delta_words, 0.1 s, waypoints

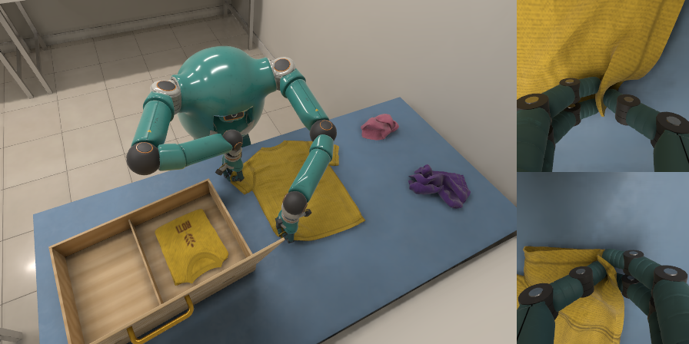R -48 1005 670, -1 100 0, -79 -1 61, 0, tips 0 -4 142, 12 8 145, -12 6 144. L 150 1014 440, -1 100 1, 35 2 -94, 0, tips 0 8 142, 12 -9 144, -12 -9 144. Base. Camera 1030, 4 82 57, 100 -5 0

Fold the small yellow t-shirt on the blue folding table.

R right 11 up 23 away 3 tipaway 0t500520488i500481491m500483491 L right 1 up 5 tipnear 1 tipleft 2 close 1t500479488i500518492m500518491 B500500500
